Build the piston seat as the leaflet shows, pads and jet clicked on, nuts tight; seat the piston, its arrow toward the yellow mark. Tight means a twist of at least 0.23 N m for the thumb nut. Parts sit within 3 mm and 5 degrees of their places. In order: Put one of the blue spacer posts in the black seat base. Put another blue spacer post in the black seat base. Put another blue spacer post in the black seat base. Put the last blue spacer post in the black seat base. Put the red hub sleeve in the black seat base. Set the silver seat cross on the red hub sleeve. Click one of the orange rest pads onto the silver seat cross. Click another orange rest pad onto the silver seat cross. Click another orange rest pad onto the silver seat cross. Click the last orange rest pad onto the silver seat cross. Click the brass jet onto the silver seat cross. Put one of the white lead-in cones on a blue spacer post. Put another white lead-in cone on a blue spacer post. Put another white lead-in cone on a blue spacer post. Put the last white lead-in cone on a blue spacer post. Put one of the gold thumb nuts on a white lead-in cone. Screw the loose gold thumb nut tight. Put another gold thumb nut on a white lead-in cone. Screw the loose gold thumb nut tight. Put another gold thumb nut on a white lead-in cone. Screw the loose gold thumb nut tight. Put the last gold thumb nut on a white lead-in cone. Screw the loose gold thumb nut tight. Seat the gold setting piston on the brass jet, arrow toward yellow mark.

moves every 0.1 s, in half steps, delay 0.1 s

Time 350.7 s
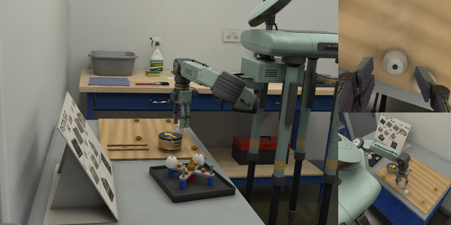C515 R518627682500600500447500585057e556570600

R498528501
R498540501
R500542500
R500532500
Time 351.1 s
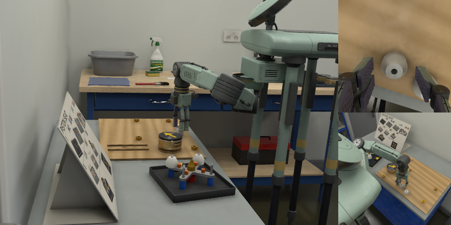C515 R517631682500600500447500585057e555572600

R500518500
R500508500
R500504500
hold
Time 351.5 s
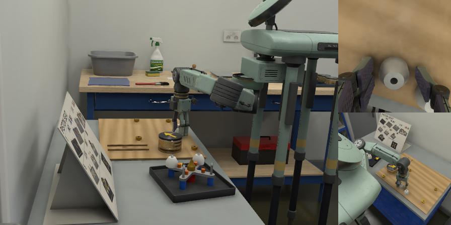C515 R517636682500600500447500585057e554574600

hold
R500500500500500500472
hold
hold
hold
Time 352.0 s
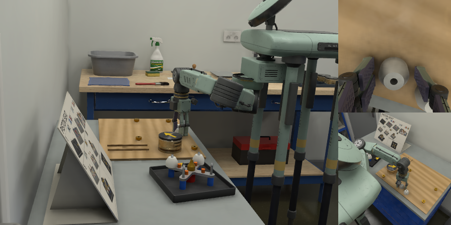C515 R517636682500600500447500585051e554575600

hold
hold
hold
hold
